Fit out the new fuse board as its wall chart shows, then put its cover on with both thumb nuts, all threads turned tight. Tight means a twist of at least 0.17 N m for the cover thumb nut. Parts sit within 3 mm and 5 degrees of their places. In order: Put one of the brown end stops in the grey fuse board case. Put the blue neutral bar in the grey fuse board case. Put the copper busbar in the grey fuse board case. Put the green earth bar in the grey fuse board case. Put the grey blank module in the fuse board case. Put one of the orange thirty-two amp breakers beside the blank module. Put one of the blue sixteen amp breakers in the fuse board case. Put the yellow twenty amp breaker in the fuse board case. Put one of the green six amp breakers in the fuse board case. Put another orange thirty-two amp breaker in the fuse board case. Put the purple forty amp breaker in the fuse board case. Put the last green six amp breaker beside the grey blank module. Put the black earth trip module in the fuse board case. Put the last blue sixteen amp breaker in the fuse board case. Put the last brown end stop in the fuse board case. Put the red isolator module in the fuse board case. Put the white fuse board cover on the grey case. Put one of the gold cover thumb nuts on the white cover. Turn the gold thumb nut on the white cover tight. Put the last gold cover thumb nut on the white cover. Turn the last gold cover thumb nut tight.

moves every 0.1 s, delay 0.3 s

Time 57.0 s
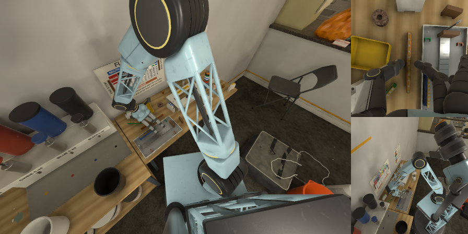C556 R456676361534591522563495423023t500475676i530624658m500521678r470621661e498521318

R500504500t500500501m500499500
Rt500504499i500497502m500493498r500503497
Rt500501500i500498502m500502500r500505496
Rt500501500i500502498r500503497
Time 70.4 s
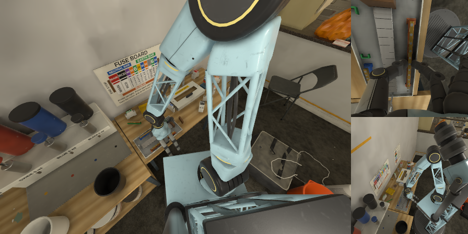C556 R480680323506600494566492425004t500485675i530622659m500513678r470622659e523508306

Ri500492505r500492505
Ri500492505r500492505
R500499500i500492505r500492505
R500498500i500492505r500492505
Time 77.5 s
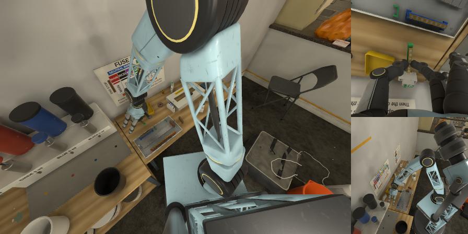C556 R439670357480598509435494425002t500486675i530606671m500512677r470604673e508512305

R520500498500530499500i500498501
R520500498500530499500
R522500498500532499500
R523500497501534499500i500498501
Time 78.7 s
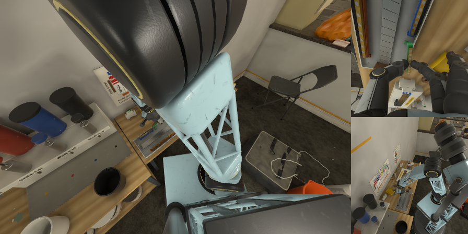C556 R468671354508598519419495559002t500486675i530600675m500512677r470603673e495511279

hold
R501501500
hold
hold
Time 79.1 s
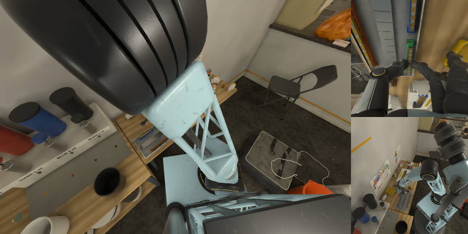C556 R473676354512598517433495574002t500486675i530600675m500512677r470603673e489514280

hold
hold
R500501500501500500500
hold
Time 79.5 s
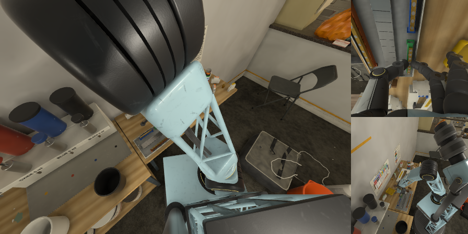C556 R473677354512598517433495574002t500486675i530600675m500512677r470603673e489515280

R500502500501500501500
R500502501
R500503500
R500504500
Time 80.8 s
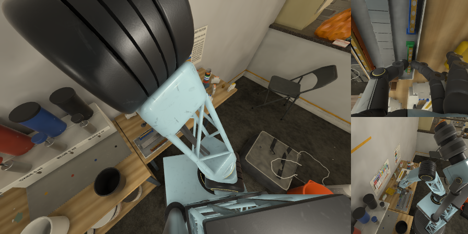C556 R472680354511598519433494574002t500486675i530600675m500512677r470603673e487516281

R500495500t500499500
R500490500499501501500t500499500m500501500
R501490501495501504500t500496500i500503498m500503500r500502499e515493506
R502494502491500508500i500510494r500508494e520493518
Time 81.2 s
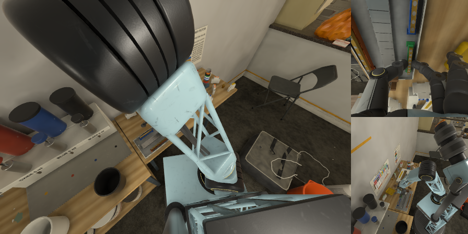C556 R472679354511598519433494574006t500485675i530600675m500514678r470604673e487516281

R501497503490500510500t500496500i500514491m500503500r500514490e522493524
R501498502491500509500i500515490r500510492
R501499501493500506500t500498500i500513490m500502500
Ri500511491r500512490
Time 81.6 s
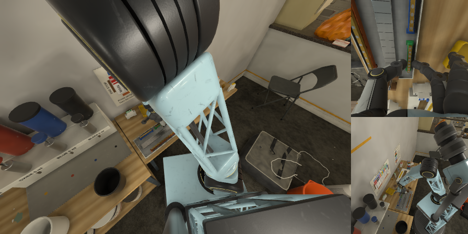C556 R473676354504599511434495575011t500482675i530606671m500516678r470607671e493513284

hold
R500499500500500501500i500505496
Rr500508493
Rr500505496
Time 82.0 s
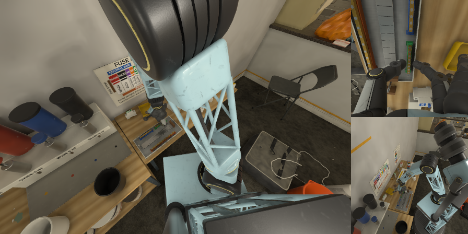C557 R473676354498600503434496575015t500480675i530621660m500518678r470615665e498512291

Rt500502500m500498500
R500501500t500504500m500496500
R500501500
Rt500504500m500496500
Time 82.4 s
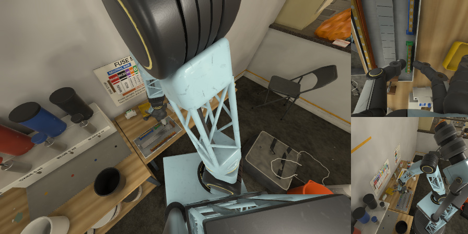C556 R473676355497600503434496575016t500480675i530625657m500518678r470624658e499512291

Rt500504500m500496500
Rt500504500m500496500
Rt500504500m500496500
Rt500504500m500496500
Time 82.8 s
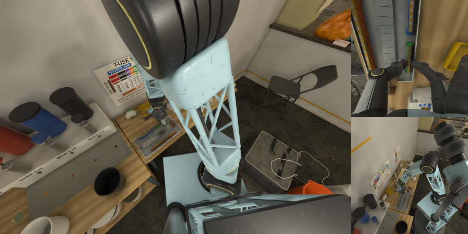C556 R473676355497600503434496575007t500484675i530625657m500514678r470625657e499512292

Rt500504500m500496500
Rt500501499m500498499
Rt500512495i500497502m500481491r500497502
Rt500521490i500493506m500468482r500493506
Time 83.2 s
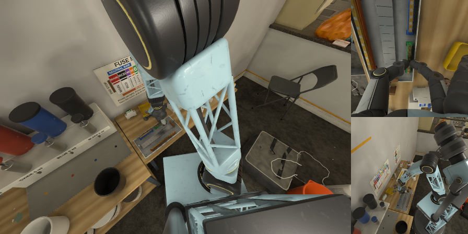C556 R473676355497600503434496575000t500488676i530625657m500510678r470625657e499512292

Rt500515494i500493506m500478489r500493506
Rt500508496i500492506m500487494r500492506
R500502500t500501499i500492506m500496498r500492506
R500506500t500499499i500492506m500499499r500492506
R500512500i500492505r500492505
R500516500i500496503r500495503
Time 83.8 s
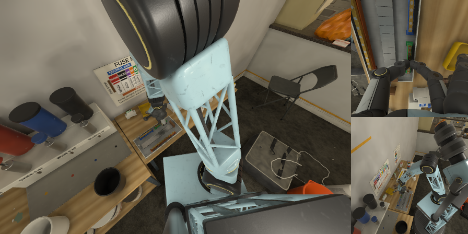C556 R473676355497600503434496575000t500490675i530617663m500508677r470617663e499512292

R501517500t500503499i500501499m500496498r500500499
R500517500i500505496m500495499r500506496
Ri500506495r500507495
Rt500503501i500506496m500493500r500507496
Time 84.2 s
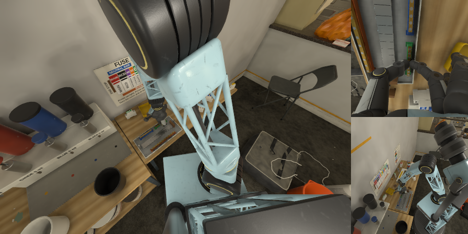C556 R472679355497600503434496575000t500489674i530608670m500509676r470607670e497513294

R499511501t500502501m500494500
R500504500t500503501i500503498m500493499r500503498
R500499500t500504501m500493499r500503497
R500497500r500503497
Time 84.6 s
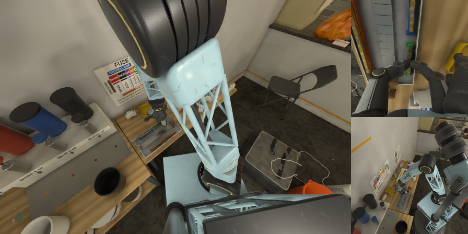C556 R472679355496600503434495575000t500489673i530614665m500510675r470614665e496513295

R500497500i500501499r500505496
hold
hold
Rt500505498m500493497
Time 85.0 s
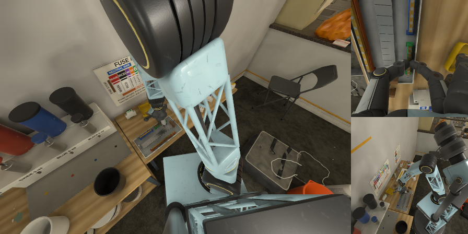C556 R473678355497600503434496575000t500489675i530617663m500508677r470615665e498512293

Rm500491497
Rm500492497
R500501500501500501500t500500499i500502498m500498498r500501499
R501501499502500502500t500494500i500506495m500506500r500503497
R501501499503500502500t500491501i500507494m500510501r500504496
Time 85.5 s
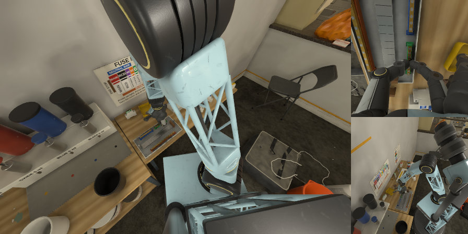C556 R473678354497600503434496575000t500489675i530617663m500508677r470620661e498512293

R501502499503500502500t500492501
R500505500
R501507500
R500506500
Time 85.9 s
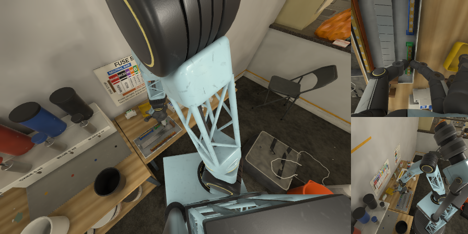C556 R473678354495600505434493575004t500485675i530622659m500513677r470620661e499512293

R500504500
hold
hold
Rt500502500
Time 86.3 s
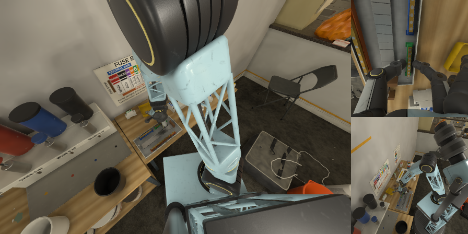C556 R473680354494600507434491575014t500480676i530624657m500517678r470620661e499512294

Rt500505500m500497501
R501503499t500506500
Rt500506500m500497501
Rt500499500m500496501
Rt500505498i500499501m500494498r500504497
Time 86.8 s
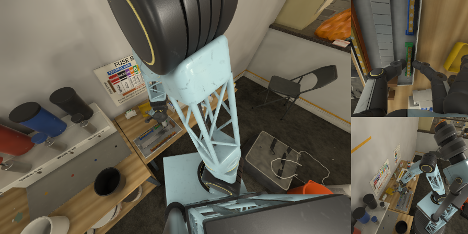C556 R473680355493600507434490575012t500482676i530624657m500517677r470620661e499512294

Ri500496504m500493497r500502499
Rt500507498i500495504m500493497r500499500
Ri500493506
R500500500i500494505r500498501
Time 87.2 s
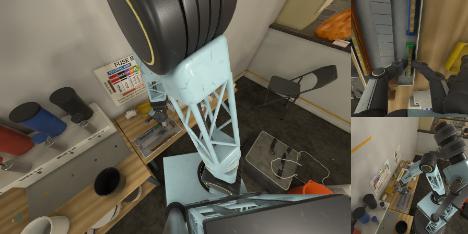C556 R473680354494600507434491575006t500484676i530624657m500513678r470621661e499512294

Ri500495504
hold
R500499500
hold
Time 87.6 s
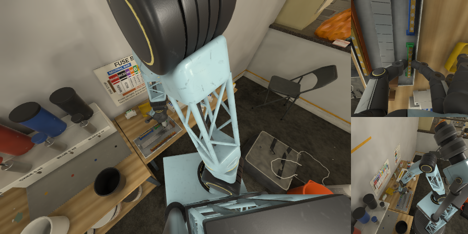C556 R473680354494600507434491575005t500485676i530618663m500513678r470615665e499512294

R500498500
Rt500506497i500498501m500491496r500504497
Rt500507497i500497502m500489495
Rt500508497i500496502m500488495r500503498
Rt500508497i500496503m500487495r500501499
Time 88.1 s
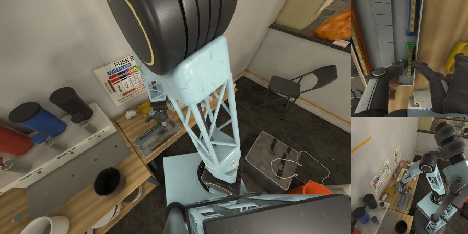C556 R473680354494600507434491575004t500486676i530615665m500513678r470614666e499512294

hold
Rt500510496i500496503m500485494r500498501
R500498500t500511496i500495503m500484493r500496503
R500497500t500511495m500483492r500494504
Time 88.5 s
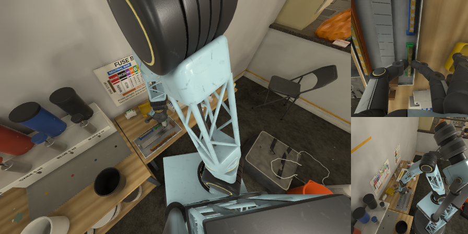C556 R473680354494600507434491575003t500486676i530610668m500513678r470616665e499512294

Rt500512495i500496502m500482492r500493504
Rt500513495i500496502m500481491r500495503
Rt500514494i500495503m500480490r500494503
Rt500515494i500495503m500479490r500493504
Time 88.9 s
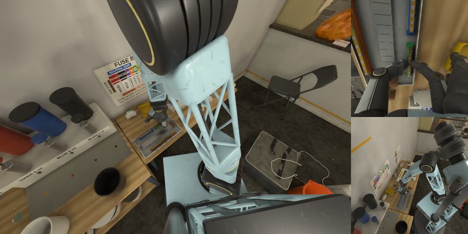C556 R473680354494600507434491575003t500486676i530606671m500512678r470612667e499512294

Rt500515493i500495502m500478489r500492504
R500498500t500513494m500480490r500494503
Rt500505498i500501500m500492497r500501500
R500499500t500499500i500504499m500501500r500505497
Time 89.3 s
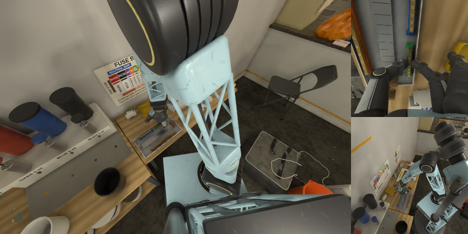C556 R473680354494600507434491575002t500486676i530601674m500512678r470604671e499512294

Ri500503499
R500498500t500499500m500501500
hold
Rt500498500m500502500
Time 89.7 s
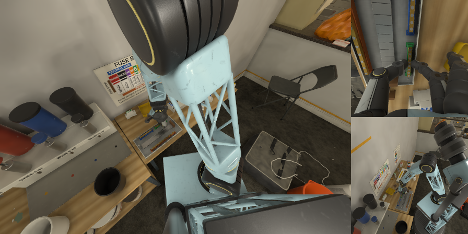C556 R473680354494600507434491575005t500485676i530601674m500513678r470603672e499512294

R501495500t500494499i500506497m500506499r500505498
R501487501t500490499i500514491m500509500r500511494
R504475509500495500500t500489499i500515490m500511500r500513491
R508466520500489499500t500489500i500513490m500512500r500511491
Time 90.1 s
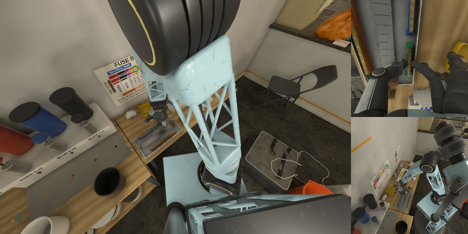C556 R473679354494600507434491575008t500483677i530601674m500514678r470605671e500512294

R514469534501482498500t500489500i500511491m500512500r500505496e517494501
R518479544501476497500t500488500i500508493m500512500r500506495e508500513
R519490550501473497500t500488500i500506496m500512500e502505524
R520496551502473498500t500488500m500512500r500505496e501507529
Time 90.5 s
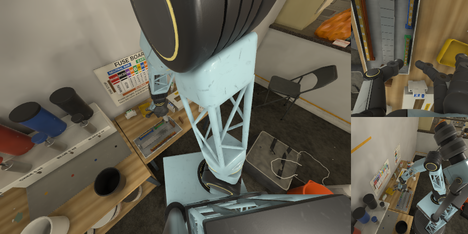C556 R475668360494600506427491568032t500471676i530617663m500527678r470616665e506509290

R520498549503474499500t500491500m500508500r500505496e501508530
R520500548503473499500t500494500r500505496
R520500549503473498500r500503497
R521500551503472499500
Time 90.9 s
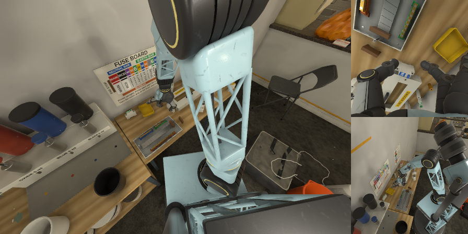C557 R483664380494600506407492535060t500458676i530624657m500541678r470621661e509510299

R521500552503472500500
R522501553504471500500
R522500553504471500500
R522499552504471500500e515515536
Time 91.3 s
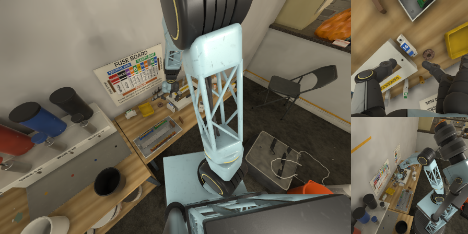C556 R491664401493599508400494496066t500454676i530624657m500544678r470624657e511514313

R523500553504471501500e517516537
R522500555504470501500e522519539
R523500557504469502500e526522540
R524500558504469502500
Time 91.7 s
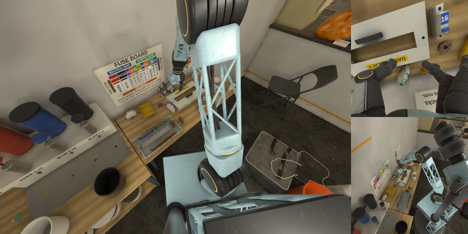C556 R500664423490599508411495455066t500454676i530624657m500544678r470625657e517519328

R524500558503469502500
R523500556503470502500
R522501552503472503500
R518501542503477503500
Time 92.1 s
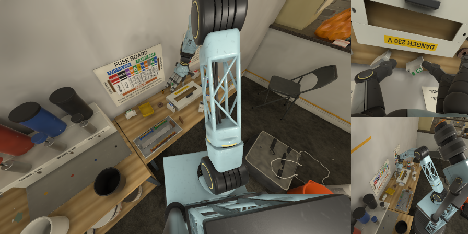C556 R509664446485599507439496421066t500454676i530624657m500544678r470625657e526528345

R512500528502485502500
R505500515502492501500
R501500507501496501500e510505505
R501499503e510502502
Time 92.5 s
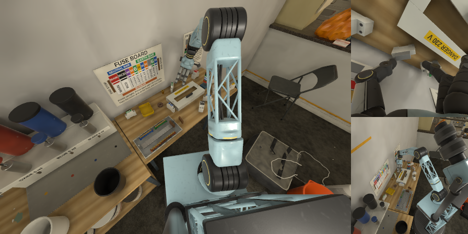C557 R517664466480598502473497404066t500454676i530624657m500544678r470625657e538542361

Re506500500
hold
hold
hold
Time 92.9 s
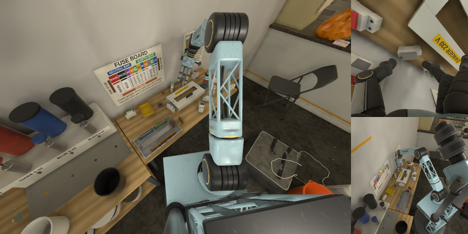C557 R518664469479598502478497402066t500454676i530624657m500544678r470625657e542546364

R501507500t500503500m500497500e506502502
R501513499t500505500m500495500e512505504
R501517499500499499500e512506505
R500514499t500505500m500495500e510506504
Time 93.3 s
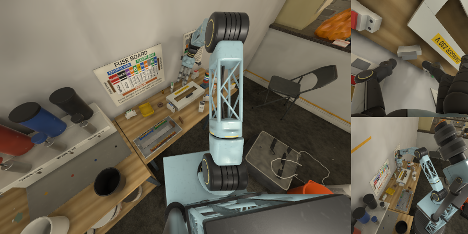C556 R518664469479598502478497403066t500454676i530624657m500544678r470625657e543545364

R499508499t500505500m500495500e508504503
R500505500t500505500m500495500e507502501
R501501500t500505500m500495500
Rt500505500m500495500
